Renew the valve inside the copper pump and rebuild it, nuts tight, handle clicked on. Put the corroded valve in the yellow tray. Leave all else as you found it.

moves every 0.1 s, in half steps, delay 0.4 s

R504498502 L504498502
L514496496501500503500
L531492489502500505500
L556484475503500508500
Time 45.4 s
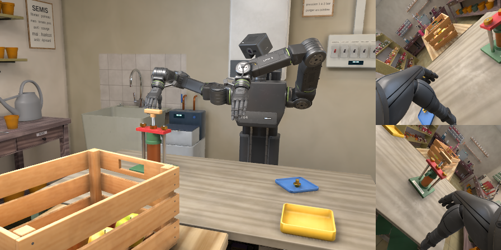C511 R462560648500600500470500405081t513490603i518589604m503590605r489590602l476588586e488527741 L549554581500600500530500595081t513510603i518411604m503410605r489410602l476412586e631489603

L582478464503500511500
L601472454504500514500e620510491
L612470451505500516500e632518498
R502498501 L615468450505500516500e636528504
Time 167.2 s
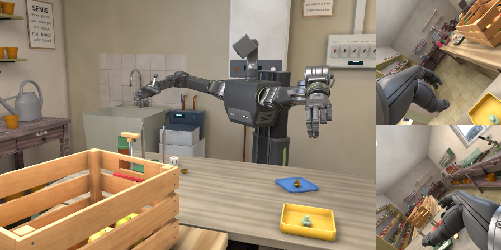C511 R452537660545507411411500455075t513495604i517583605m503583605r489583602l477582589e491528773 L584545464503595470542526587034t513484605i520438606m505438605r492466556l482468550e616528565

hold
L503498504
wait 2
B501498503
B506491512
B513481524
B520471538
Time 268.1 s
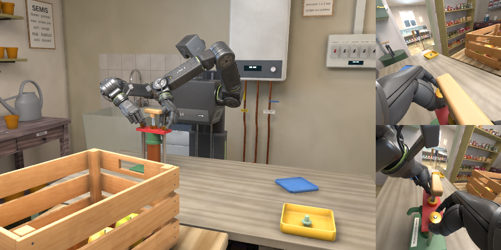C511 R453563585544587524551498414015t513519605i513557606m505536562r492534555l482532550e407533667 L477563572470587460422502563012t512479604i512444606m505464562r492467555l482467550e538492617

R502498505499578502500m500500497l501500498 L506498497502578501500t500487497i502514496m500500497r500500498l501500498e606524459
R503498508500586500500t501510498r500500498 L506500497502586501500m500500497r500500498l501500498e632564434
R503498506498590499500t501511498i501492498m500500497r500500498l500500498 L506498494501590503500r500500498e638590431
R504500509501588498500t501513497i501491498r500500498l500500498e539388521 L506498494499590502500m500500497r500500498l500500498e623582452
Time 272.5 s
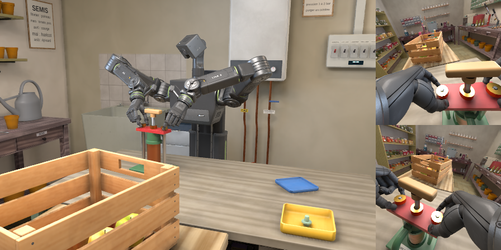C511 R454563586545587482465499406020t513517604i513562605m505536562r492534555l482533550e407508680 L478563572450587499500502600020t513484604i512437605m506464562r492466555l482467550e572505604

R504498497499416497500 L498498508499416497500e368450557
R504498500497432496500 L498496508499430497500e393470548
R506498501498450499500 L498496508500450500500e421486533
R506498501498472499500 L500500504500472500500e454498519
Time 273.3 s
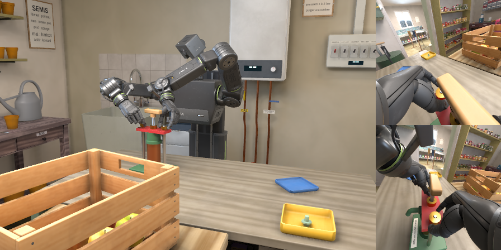C511 R453563585545586523549498413020t513517604i513562605m505536562r492534555l482533550e406532668 L477563572469586461424502564020t513484604i512437605m506464562r492467556l482467550e540493615

R502500501t500504500i500496500 Lt500496500i500503500
Rt500505500i500495500 Lt500495500i500505500
Ri500495500
R502498501500502500500t500504500i500495500 L502498501t500499500i500505500
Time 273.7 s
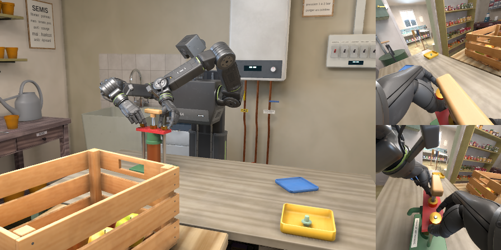C511 R453563585544586524551497414020t513517604i513562605m505536562r492534555l482533550e407533667 L477563572470587460422502562020t513484604i512437605m506464562r492467556l482467550e538492616

R501498503500504500500t500499500i500495500 L502498501500502500500t500501500i500505500
R501498503499506502500i500495500 L503498499500506500500i500505500
R501500503499512502500 L503500499500512500500t501495499i501503499
R503500504500522500500t500507499i501493498l501500499 L502500501500522500500t501490498i502508498m500500498r500500498l500500498
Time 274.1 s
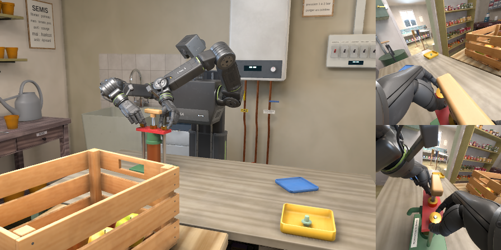C511 R453563585544586524551497414013t513521605i513557605m505536562r492534555l482533550e407533667 L477563573470587460422502562015t513480605i512442605m506464562r492467556l482467550e538492616

R502500505500532500500t501515496i502487495m500500498r500500498l501500498 L502498501500532500500m500500497l501500498
R501498507500540500500t502521494i503481493m500500497 L504498500500542500500t501490498i501508498r500500497
R501498507500546500500i503482493r500500498l501500498 L505498498500546500500m500500497l501500498
R502498505500548500500m500500497r500500498l501500498e485458537 L505498498500548500500m500500497r500500498
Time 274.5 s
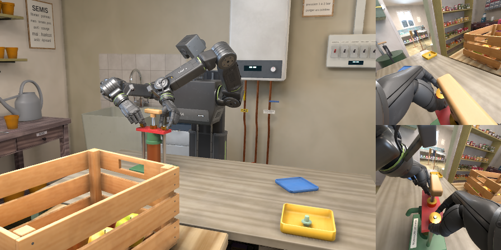C511 R453563585545587521547497412013t513519604i513554606m505536562r492534555l482533550e406533668 L477563572469587461425502566014t513481604i513444605m506464562r492467556l482467550e539492616

R502498505500550500500m500500497r500500498 L504498500500550500500r500500498l500500498e570526467
R502498505500548500500r500500498l500500498 L504498500500550500500m500500497r500500498l500500498e580544456
R502498505500548500500 L504498497501550503500t499493499i501508498r500500498e583562451
R502498505500548500500i503482493m500500497r500500498l500500498 L504498497499548502500i501509498m500500497r500500498l500500498e577556461
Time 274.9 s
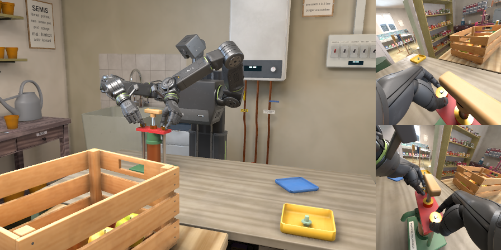C511 R453563585549587508521498402010t512522604i513553605m505536559r492534553l483533548e402528675 L477563572459587471446502584012t514479604i513445605m506464558r492467552l483467547e549492614

R502498505500548500500 L504498497499548502500t499492498i501510497r500500498
R503498506500548500500 L503500499500548500500t499493498i501508498m500499498r500499498l500499498
R503498506500550500500m500501498r500500498l500501498e527450501 L503500499500548500500t499492498i501509498
R503498506500550500500 L501498498500548500500t499490497i502511497
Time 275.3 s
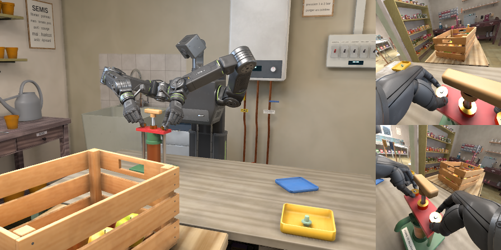C511 R453563585550587494491498400010t512522604i513553605m506536556r492534551l482533546e403517680 L477563572453587485473502596011t514478604i513445605m506464555r492467550l482467545e563500607

R503498506500550500500 L501498498499550502500t499488497i502514496r500499499l500499499
R503498506500550500500 L500498500499550502500t500486496i503515495e540538489
R503498506500550500500t504518494r500501499l500501499 L501498498499548502500t499490497i502512496
R503498506500550500500 L501498498500548500500t499494499i502508498r499499499
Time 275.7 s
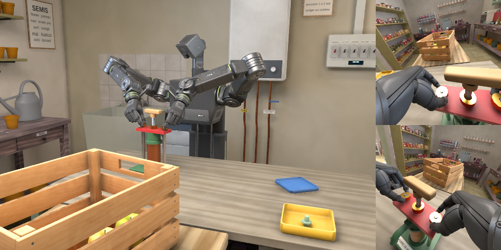C511 R453563585546587480463498407010t511523604i513553605m506537553r492534549l482534544e407506681 L477563572451587499502502600011t514477604i513445605m506463553r492466548l482466544e572505605

R503498506500550500500 L500498500500548500500t499492498i502510497
R504500505500550500500 L499498502500550500500t498489497i502512496
R504498505500550500500t505518495r499501500 L497498501500550500500t498487496i502514495r500499500
R504498505500550500500 L497498501500550500500t498486496i502516495
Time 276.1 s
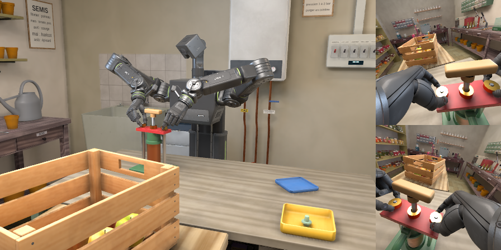C511 R453563586538587467438498422010t511523604i513554605m506537553r492535548l482535543e411503679 L477563571452587513530502595011t514477604i513446605m506463553r492465547l482465543e578510603

R504500505500550500500 L497498501499550502500t498484495i503518494
R504500505500550500500e552486462 L499498502499550502500
R506500506500550500500e560478464 L499498502499550502500
R506500506500550500500e563482463 L499498502500550500500
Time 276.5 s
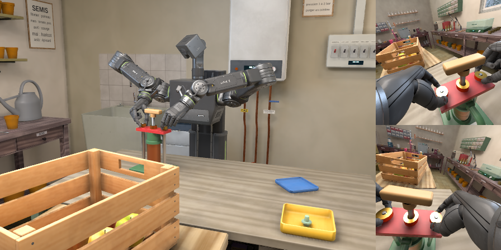C511 R453563586527587458418497443010t510523604i513554605m506537553r491535547l482535543e416501674 L477563571459587527557502582010t514477604i513446605m506463553r491464547l482465543e580515602

R506500506500550500500e561490462 L496498503500550500500
R506500506503550499500t508518495r500501499e564492464 L496498503500550500500
R506500506503550499500e576484468 L497498505500550500500
R506500506501552498500e586480471 L497498505500550500500
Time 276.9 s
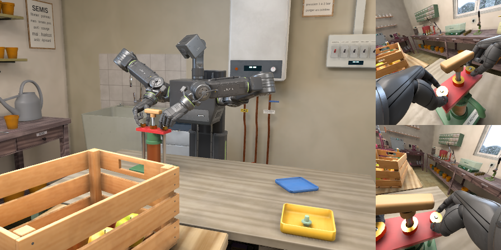C511 R453563586515586452406497466010t510523604i513554605m506537553r491536547l482535543e423498670 L477563571466587537576502565010t515476604i513445605m506463553r491464547l482465543e580522599

R504500505500552500500t510517495e581490470 L497498505500550500500
R505500503500552500500e573500469 L497498505500550500500t495484494
R505500503502550501500e577504470 L496498507500550500500
R505500503502546501500e581502475 L496498507498548499500
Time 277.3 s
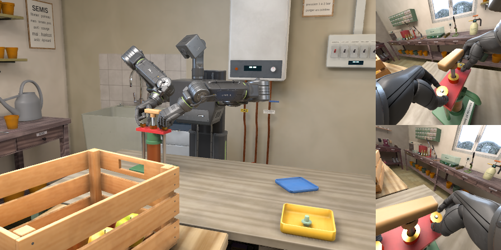C511 R453563586499587450400498498009t509524604i513554605m506537553r491536547l482535542e437494664 L477563571480587546593502537010t516476604i513445605m506463553r491464547l482465543e573530596

R505500503500540500500t512517494i502482493e578502480 L498498508498542499500t493484495
R504500505500526500500 L501498507498528499500
R503500504500514500500t514517495
hold
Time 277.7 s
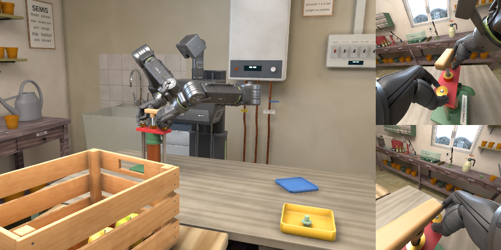C511 R454563586487587452403498523009t508524603i513555605m506537553r491536547l482535542e447493660 L477563571491586550599502513010t516477604i512445605m506463553r491464547l482465543e565533594

Lt492483494
hold
R500500504 L500498504500500500500
Lt491483493
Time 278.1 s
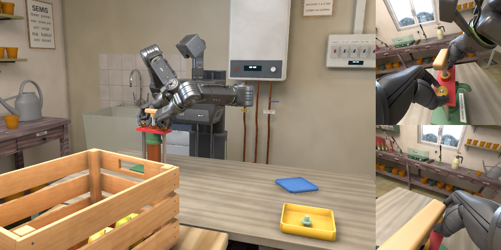C511 R454563586480587455407498537010t507524603i513555605m506537553r491536547l482535542e457493659 L476563571498587550600503498010t517477605i512445605m506463553r491464547l482465543e558534594

hold
hold
L500498504500500500500
Lt490483494i504519493
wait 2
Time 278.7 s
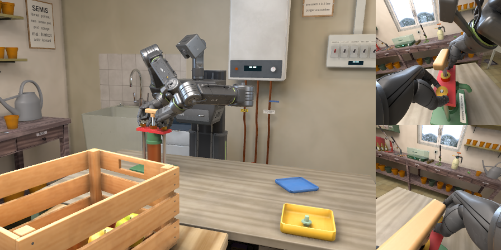C511 R454563586480587455407498537010t507524603i513555605m506537553r491536547l482535542e457493658 L476563571498586550600503499011t516477604i512445605m506463553r491464547l482465543e558534594

Rt513515496i502484495 L502498505498504499500t492485495i502516495
Rt506506499i501493498 L503498506499506497500t496493498i501507498
Rt500499500i500501500 Lt500500499i500499500
Ri500501500 L503498504t500501500
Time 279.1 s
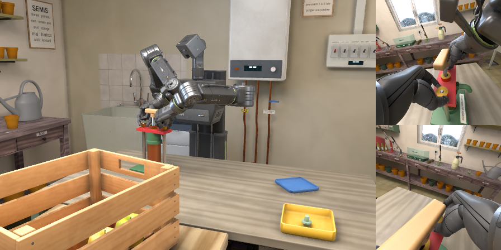C511 R454563586480587455407498537010t507524603i513555605m506537553r491536547l482535542e457493658 L476563571497586550600503500011t516478604i513445605m506463553r491464547l482465543e558534594

R499496506500496500500t500498500i499502500 L503492499498496499500t500502500i501499500
R498490512500488500500t501498500i500502500 L504486493500486500500t500503500i501499500
R499482520500476500500t501495500i500504499e461484522 L508476484500474500500t500505500i501497500
R498474526500466500500t503490501i500510500m500499504r500500501l500500502e443480531 L514468478500464500500t498509500i500491500m500501504r500500503l501502502
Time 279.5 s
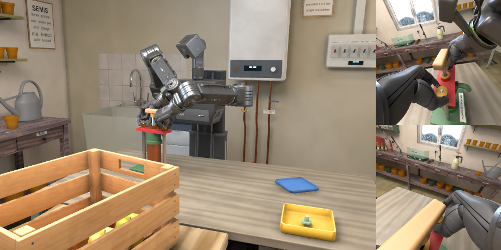C511 R454563586480587455407498537012t506523603i513556606m506537553r491536547l482535542e457493658 L477563571499586550600502498013t516478604i512443605m506463553r491464547l482465543e557534594

R495472527498460499500t504492501i500508500m500500505r500498505l501498503e436476541 L526464476498458499500t497507500i499493500m500501506r500501503l500502504
R490470528498456499500t504495501m500500505r500499504l501498505 L543464478498454499500m500501506r500502506
R480472533500456500500m500500505r500498506l500499503 L570464483500454500500m499500505
R470474536500456500500t502499500m500500505l500500502e420482562 L591466490501454498500t499501500i500499500m499500504r500500503l501500501
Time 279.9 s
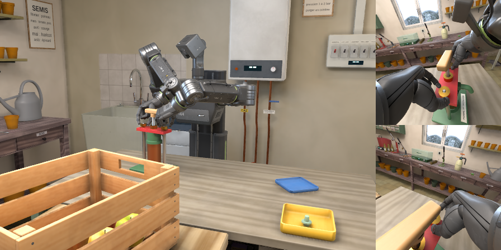C511 R454561588485587453403498526019t508518603i513561605m506537553r491536547l482535543e452490662 L478560568493586550599502511020t516483604i513439605m506463554r491464548l482466543e561532594

R455476537500456500500r500499504l500500501 L601468492501454498500r500500502l501500501
R444476538501456498500r500500502l500500501 L599470493501458498500r500500502l501500501e602484538
R436478541501456498500l500500501e386518582 L580476495501466498500l500500501e579488535
R436478541501456498500l500500501e374542585 L558482497501476498500l500500501
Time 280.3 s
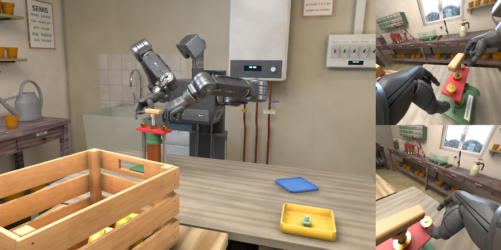C511 R452557592497587450400498503027t511512604i513566605m506537559r491534552l482533547e444486669 L486554565481587546594502534026t513488604i512434605m505464560r492466553l482467547e572529596

R437480539499458497500l501500501e375560583 L531490501501486498500l500500501
R440482536499460497500l501500501e392566581 Ll500500501
R450484530498468499500l500500501e419558568 L504498502l500500502
R465488524500476500500l500500501e446546551
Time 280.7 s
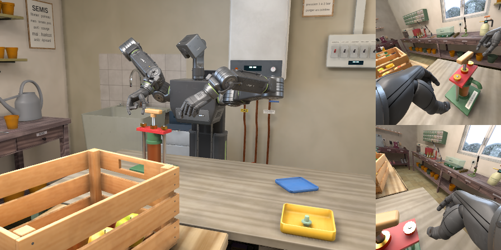C511 R442552599512587452404499473027t512512604i513567605m506537562r492534555l482533548e421487686 L503549563471587541582501557027t513488604i512433605m505464562r492466555l482467548e593526603

R481492515l500500501e472528528
R494496508500494500500
R499498502
hold
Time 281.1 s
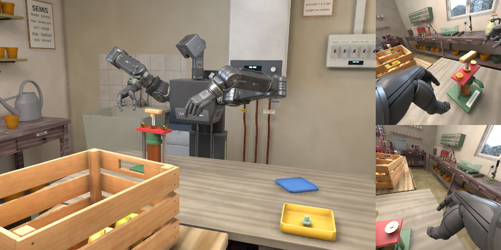C511 R434550604522587455411499455027t512512604i513567605m506537562r492534555l482533549e407495697 L504549563470587540580500560027t513488604i512433605m505464562r492466555l482467549e594526604

hold
hold
hold
L500498504
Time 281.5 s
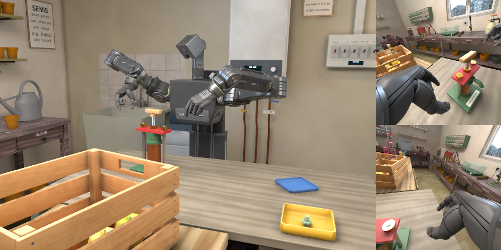C511 R432549605524587456413499451027t512512604i513567605m506537562r492534555l482533550e404499701 L504549563470587540580500560027t513488604i512433605m505464562r492466555l482467550e594526604

hold
hold
hold
hold
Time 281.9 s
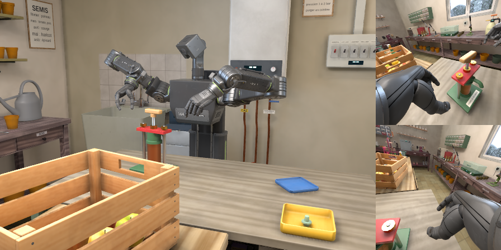C511 R432549605524587456413499451027t512512604i513567605m506537562r492534555l482533550e404499700 L504549563470587540580500560027t513488604i512433605m505464562r492466555l482467550e594526604

hold
hold
hold
hold
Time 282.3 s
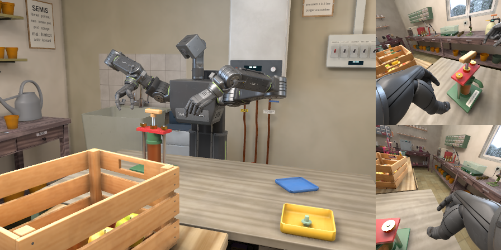C511 R432549605524587456413499451027t512512604i513567605m506537562r492534555l482533550e404499700 L504549563470587540580500560027t513488604i512433605m505464562r492466555l482467550e594526604

done
